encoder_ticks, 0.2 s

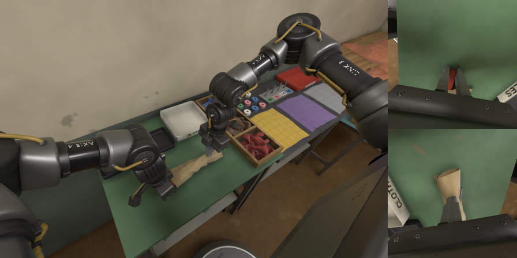R joints 101 20 -119 113 -57 1 89, 460 -129 48, -1 11 -99, -100 -3 0, 0. L joints 96 15 -118 112 -55 -5 99, 443 84 16, 0 -14 -99, 100 9 -1, 15. Torso joints 755. Base. Camera 198 175 615, 52 -43 -74, -60 -80 5
3201,2279,694,3337,1400,2056,3059,0,3140,2220,707,3323,1419,1994,3174,15,755,0,0,2048

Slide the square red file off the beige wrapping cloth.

3201,2279,694,3337,1400,2056,3060,0,3145,2232,702,3336,1411,1991,3173,7,755,0,0,2048
